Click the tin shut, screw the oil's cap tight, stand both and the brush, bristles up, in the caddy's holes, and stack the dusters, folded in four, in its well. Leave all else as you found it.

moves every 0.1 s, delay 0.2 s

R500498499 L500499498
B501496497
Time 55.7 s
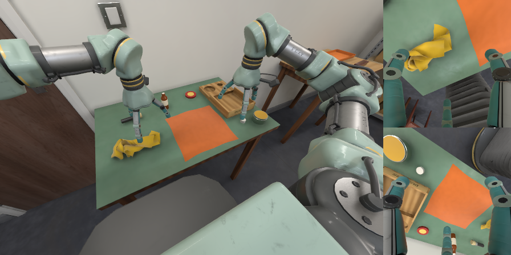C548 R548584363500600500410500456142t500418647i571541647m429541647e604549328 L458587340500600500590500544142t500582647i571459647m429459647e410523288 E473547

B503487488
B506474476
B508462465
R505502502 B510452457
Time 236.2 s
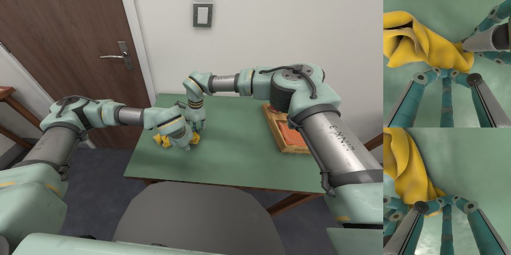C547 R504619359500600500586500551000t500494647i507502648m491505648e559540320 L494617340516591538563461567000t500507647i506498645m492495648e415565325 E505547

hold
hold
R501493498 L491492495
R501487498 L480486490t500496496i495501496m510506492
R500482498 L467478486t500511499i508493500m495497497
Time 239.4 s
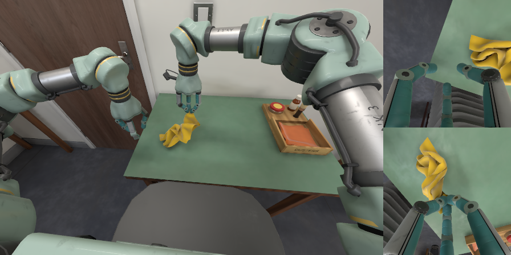C547 R497582355500600501586500551000t500494647i507502648m491505648e554517314 L447595337500600500566499575043t500529647i525485646m475485647e384544307 E505547

R490443493
R492442494
R494442494
R496442495
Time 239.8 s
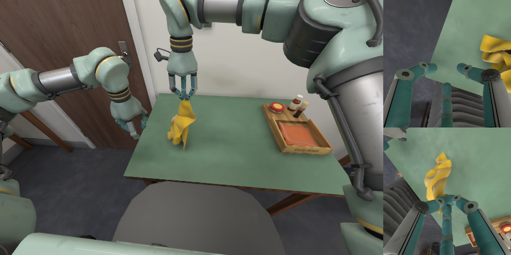C547 R493565353500600500586500551000t500494647i507502648m491505648e549508309 L447595338500600500566500575043t500529647i525485646m475485647e384544307 E505547

R497442495
R498443496
R499445496
R499452496
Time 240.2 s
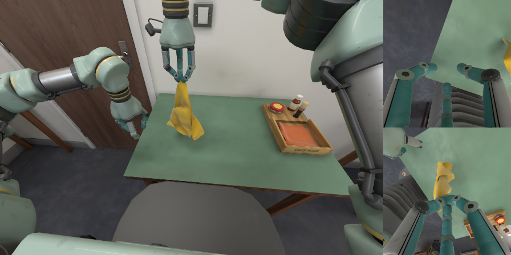C547 R491547352500600500586500551000t500494647i507502648m491505648e542499304 L447595338500600500566500575043t500529647i525485646m475485647e384544307 E505547

R499462496500500500500
R500476496
R501487497
hold
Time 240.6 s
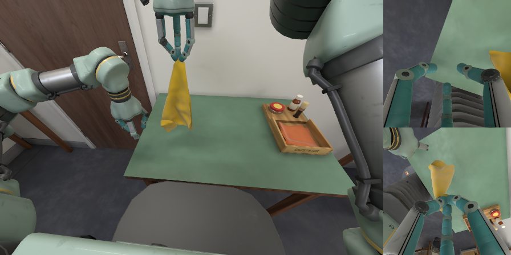C547 R490532352500600500586500551000t500494647i507502648m491505648e532496299 L447595338500600500566500575043t500529647i525485646m475485647e384544307 E505547

hold
hold
hold
hold
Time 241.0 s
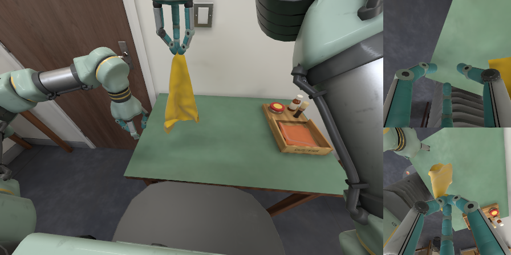C547 R490529352500600500586500551000t500494647i507502648m491505648e528496298 L447596338500600500566500575043t500529647i525485646m475485647e385544307 E505547

hold
R502500496
R502501495
hold
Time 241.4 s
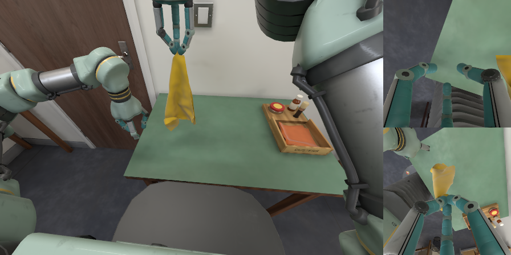C547 R490529352500600500586500551000t500494647i507502648m491505648e528496298 L447595338500600500566500575043t500529647i525485646m475485647e384544307 E505547

hold
hold
R502500497
hold
